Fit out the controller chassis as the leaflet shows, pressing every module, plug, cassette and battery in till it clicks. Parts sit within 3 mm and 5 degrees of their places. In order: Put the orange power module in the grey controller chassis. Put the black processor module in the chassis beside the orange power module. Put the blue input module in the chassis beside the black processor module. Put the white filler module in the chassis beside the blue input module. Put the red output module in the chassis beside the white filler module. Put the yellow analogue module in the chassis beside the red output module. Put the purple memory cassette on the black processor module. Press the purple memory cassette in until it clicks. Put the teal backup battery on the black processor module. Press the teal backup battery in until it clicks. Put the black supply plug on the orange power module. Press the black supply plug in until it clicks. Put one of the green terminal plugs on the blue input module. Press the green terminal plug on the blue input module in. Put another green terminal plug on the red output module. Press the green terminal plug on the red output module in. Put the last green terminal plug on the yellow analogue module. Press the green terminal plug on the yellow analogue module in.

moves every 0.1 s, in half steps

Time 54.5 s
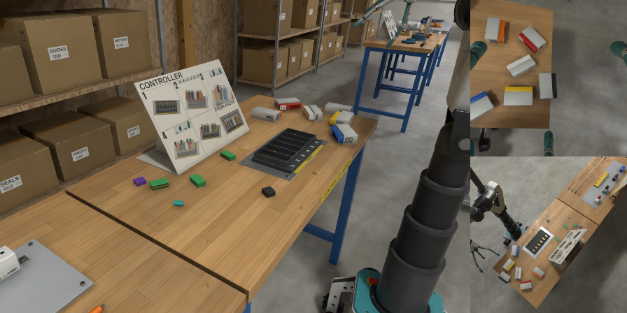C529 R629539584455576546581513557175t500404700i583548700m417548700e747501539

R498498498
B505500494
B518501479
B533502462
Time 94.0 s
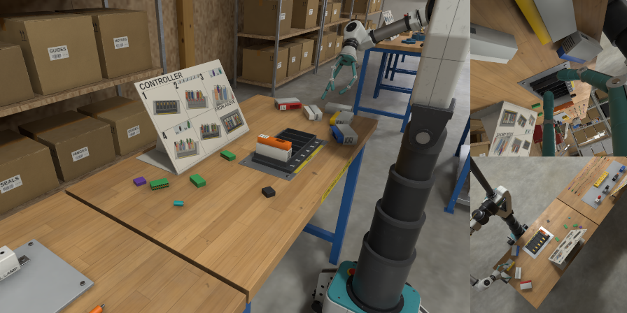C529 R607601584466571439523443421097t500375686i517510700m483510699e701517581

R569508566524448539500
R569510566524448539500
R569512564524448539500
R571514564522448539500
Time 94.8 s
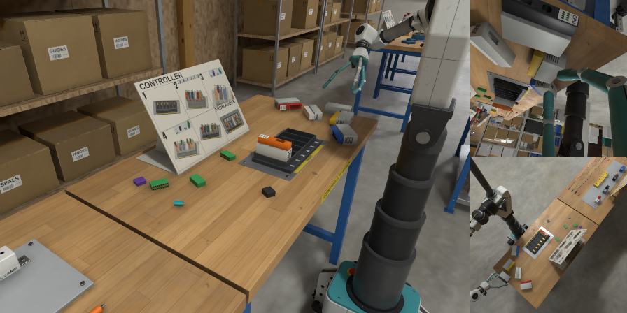C529 R631607608470572438583487445097t500375686i517510700m483510699e699518582

R558528545513470523500
R541528528509482512500
R525526515
R512516503
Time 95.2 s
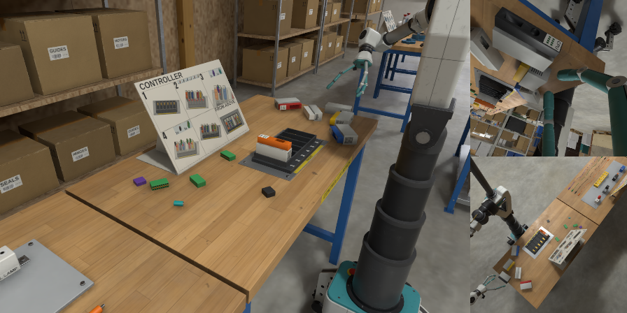C529 R638613613471573438589496454097t500375686i517510700m483510699e695519584

hold
R502498496500500500500
hold
hold
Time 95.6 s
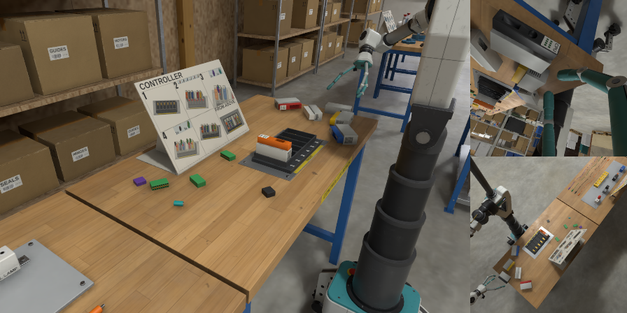C529 R639613613471573438589496454097t500375686i517510700m483510699e695520584

R497510490
R495524482
R491540474
R492548470
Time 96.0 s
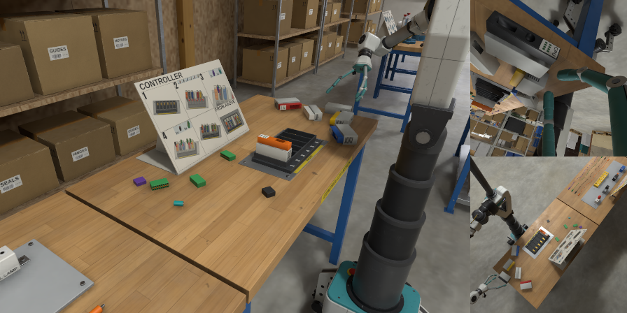C529 R638618611471573438589496454097t500375686i517510700m483510699e695520584

R490552467
R490550467
R489544473
R487534479
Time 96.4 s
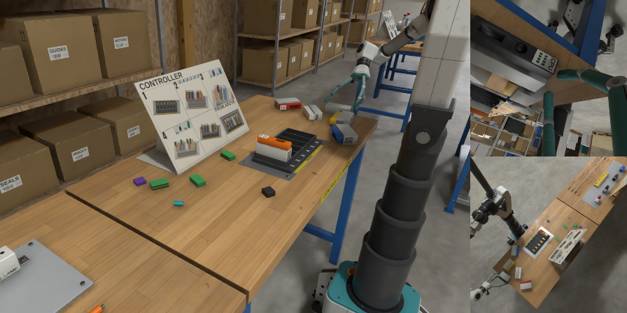C529 R636627606472573438589496454097t500375686i517510700m483510699e693522585

R489522487
R490510491
R494502496
hold
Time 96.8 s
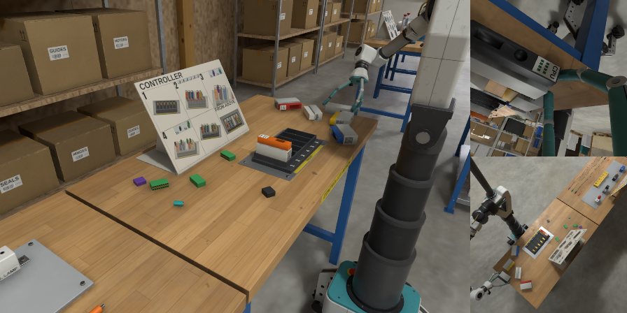C529 R634629606471573438589496454097t500375686i517510700m483510699e691523585

hold
hold
Rt500520511
Rt500522511
Rt500523511
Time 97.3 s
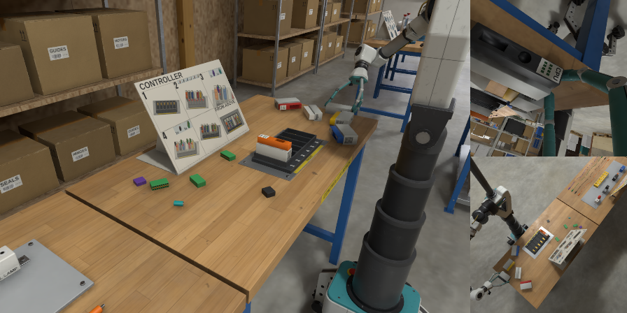C529 R634629606471573438589496454090t500388693i517512700m483512700e691523585

R502498496t500525510
Rt500527510i500496499m500495500
Rt500527509i500491498m500491499
Rt500528509i499485498m501484499
Rt500528508i499478496m501478497
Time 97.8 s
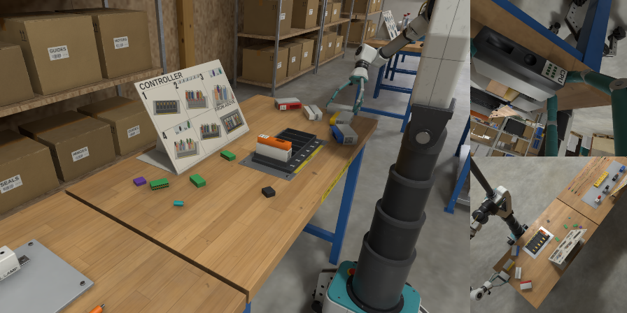C529 R634629606470573438589497454089t500396696i518516700m482516701e692523585

Ri496477495m504477495
hold
hold
hold
R496480492
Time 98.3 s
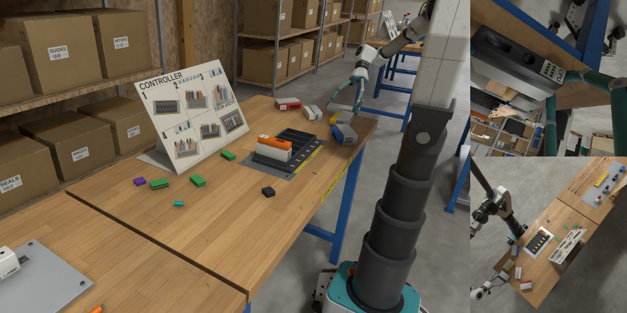C529 R634629606471573438589497454088t500394695i518514700m483514700e692523585

R489460485
R472438468500500500500
R455426450500498502500
R432426428503490510500
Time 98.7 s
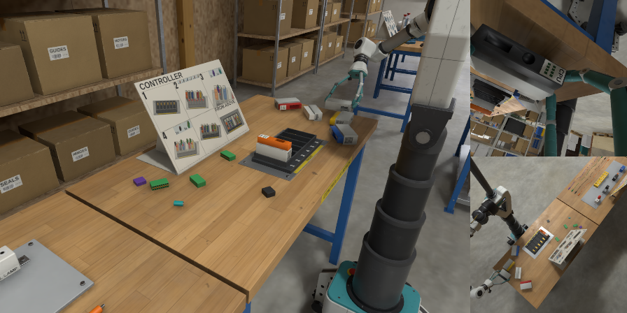C529 R629620600471573438589497455088t500394695i518514700m483514700e697520583

R416432416507480518500
R411442409512468531500
R413452409516462537500
R418462414518458543500
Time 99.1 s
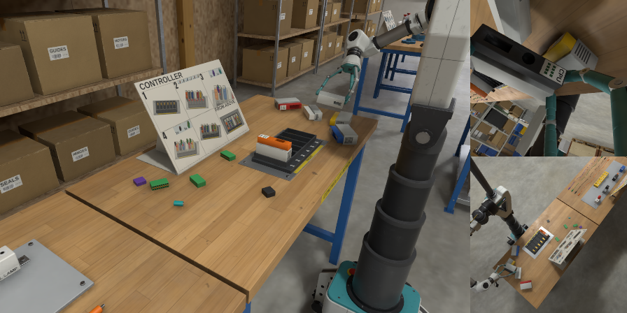C529 R614611585471573439595515472088t500394695i518514700m483514700e700518582

R420468418520456545500
R424474420520454545500
R426478422520454545500
R430480424522452547500
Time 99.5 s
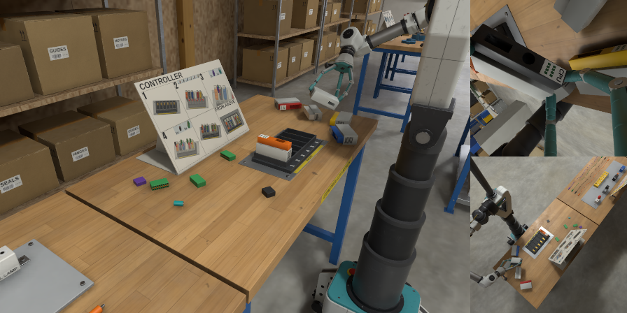C529 R600607572468573439591541502088t500394695i518514700m483514700e699518582

R432480426522452547500
R432482428522452547500
R431482430522454547500e469502516
R433486430524454547500
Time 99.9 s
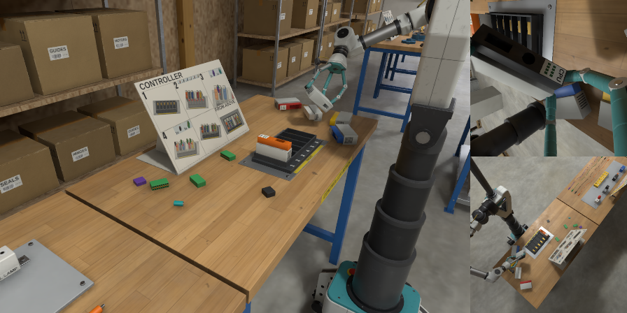C529 R588605560466572439571562533088t500394695i518514700m483514700e694519585

R435486431524454547500
R435488431526452545500
R435488433526452545500
R435488433526454545500
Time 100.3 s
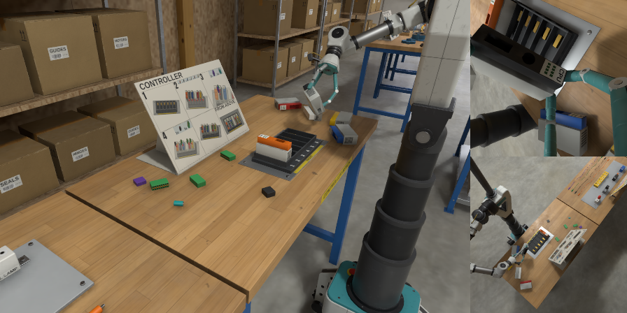C529 R576603549464572440539570560088t500394695i518514700m483514700e687520588

R437490433524454545500
R437490433524454545500e449508515
R437492433526452545500
R435494433528454545500
